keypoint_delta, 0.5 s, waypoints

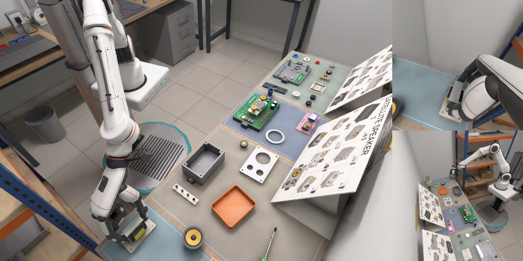R -225 697 245, 32 91 -27, -64 -1 -77, 36, tips 21 26 177, 22 103 178, 9 64 89, -14 61 79, -31 59 72. Camera 1609, -4 75 66, 100 5 0

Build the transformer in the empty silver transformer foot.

R500504500490500488510500512t503539490i504463489m500500500r500500500l501500500
